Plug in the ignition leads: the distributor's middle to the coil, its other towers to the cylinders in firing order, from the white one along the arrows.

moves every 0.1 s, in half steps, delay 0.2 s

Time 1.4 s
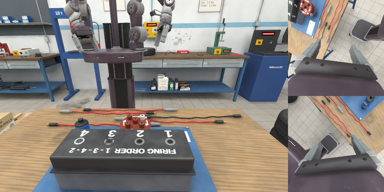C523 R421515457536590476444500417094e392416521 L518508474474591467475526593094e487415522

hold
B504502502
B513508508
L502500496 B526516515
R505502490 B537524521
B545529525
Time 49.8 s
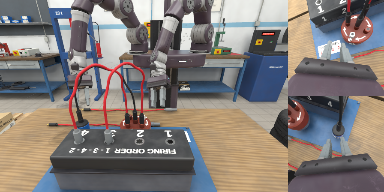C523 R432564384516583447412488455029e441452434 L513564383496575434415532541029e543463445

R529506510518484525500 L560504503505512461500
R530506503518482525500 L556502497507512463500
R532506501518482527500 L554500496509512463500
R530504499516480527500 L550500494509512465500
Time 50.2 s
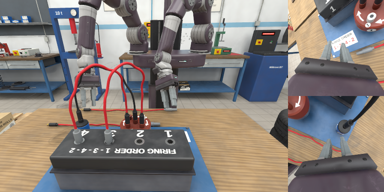C523 R437566386505591460420479444029e450449431 L526565384512576436431552550029e543460442

R528502498516478527500 L548500492511512465500
R526500494514480527500 L546498492513514465500
R523500492514480527500 L544496492513514467500
R519498492512482525500 L540496495514512471500
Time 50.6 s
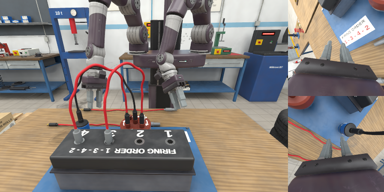C523 R443567385491595471435472429029e460448428 L536565382526576441452563560029e542459437

R513496493510486523500 L536496497514510473500
R510494495507490517500 L530498499512508479500
R506496498507494511500 L522498500509504485500
R504498500505496508500 L512496501503502492500
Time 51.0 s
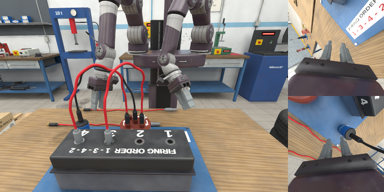C523 R447566383477595477450468420029e469449425 L544565381537576446472565571029e542458433

R502498502
hold
hold
hold
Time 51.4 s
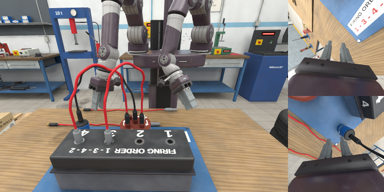C523 R447566382473594479453468418029e472449424 L546564380540575447476564573029e542458432

B500498500
B499491500
B497480500
L496498502 B496470500
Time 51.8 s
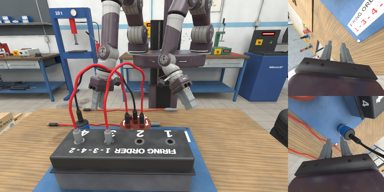C523 R447566382473594479453468418029e471449424 L546564381540575447476564573029e541458432

B495460500
B494452500
B493446500
B493442500
